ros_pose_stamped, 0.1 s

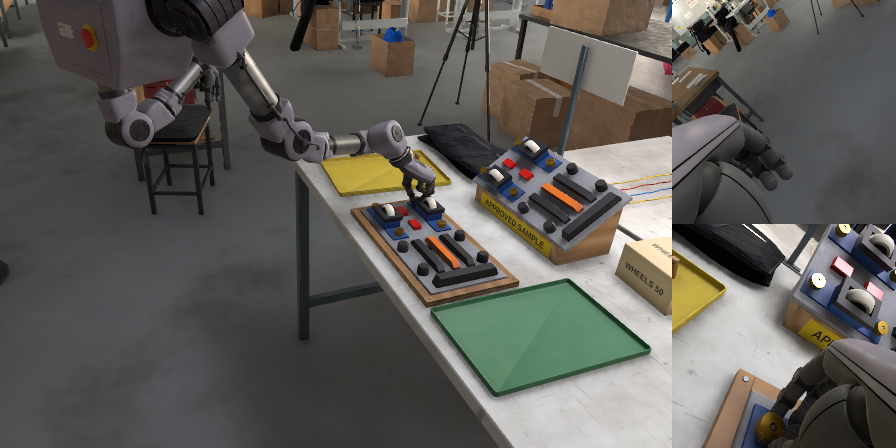R 614 -345 42, 0 0 -100, 77 -64 0, 5, tips 12 37 123, 22 66 126, 5 46 118, -12 43 56, -28 40 51. L 440 300 216, -1 0 -100, -79 -61 1, 60, tips 15 -9 124, 24 -84 125, 5 -84 125, -11 -40 66, -27 -38 60. Base. Camera -609 -1061 773, 67 55 -50, 64 -76 2
right_pose: {position: {x: 0.6142, y: -0.3446, z: 0.0416}, orientation: {x: -0.905, y: -0.426, z: -0.001, w: 0.000}}
right_gripper: {position: 0.0047}
right_thumb: {thumb_x: 0.0124, thumb_y: 0.0366, thumb_z: 0.1226}
right_index: {index_x: 0.0222, index_y: 0.0662, index_z: 0.1258}
right_middle: {middle_x: 0.0050, middle_y: 0.0465, middle_z: 0.1177}
right_ring: {ring_x: -0.0118, ring_y: 0.0429, ring_z: 0.0556}
right_little: {little_x: -0.0277, little_y: 0.0402, little_z: 0.0508}
left_pose: {position: {x: 0.4401, y: 0.3004, z: 0.2160}, orientation: {x: 0.896, y: -0.443, z: -0.002, w: 0.002}}
left_gripper: {position: 0.0599}
left_thumb: {thumb_x: 0.0153, thumb_y: -0.0094, thumb_z: 0.1241}
left_index: {index_x: 0.0239, index_y: -0.0841, index_z: 0.1252}
left_middle: {middle_x: 0.0050, middle_y: -0.0845, middle_z: 0.1249}
left_ring: {ring_x: -0.0113, ring_y: -0.0398, ring_z: 0.0659}
left_little: {little_x: -0.0271, little_y: -0.0378, little_z: 0.0596}
base: {forward: 0.0000, left: 0.0000, turn_left: 0.000}

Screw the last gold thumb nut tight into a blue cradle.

right_pose: {position: {x: 0.6191, y: -0.3410, z: 0.0440}, orientation: {x: -0.903, y: -0.431, z: -0.004, w: 0.004}}
right_gripper: {position: 0.0058}
right_thumb: {thumb_x: 0.0125, thumb_y: 0.0359, thumb_z: 0.1226}
right_index: {index_x: 0.0222, index_y: 0.0664, index_z: 0.1262}
right_middle: {middle_x: 0.0050, middle_y: 0.0470, middle_z: 0.1182}
right_ring: {ring_x: -0.0116, ring_y: 0.0421, ring_z: 0.0562}
right_little: {little_x: -0.0273, little_y: 0.0394, little_z: 0.0514}
left_pose: {position: {x: 0.4416, y: 0.3014, z: 0.2169}, orientation: {x: 0.896, y: -0.443, z: -0.001, w: 0.001}}
left_gripper: {position: 0.0597}
left_thumb: {thumb_x: 0.0155, thumb_y: -0.0091, thumb_z: 0.1242}
left_index: {index_x: 0.0240, index_y: -0.0839, index_z: 0.1252}
left_middle: {middle_x: 0.0050, middle_y: -0.0849, middle_z: 0.1248}
left_ring: {ring_x: -0.0115, ring_y: -0.0396, ring_z: 0.0654}
left_little: {little_x: -0.0271, little_y: -0.0378, little_z: 0.0597}
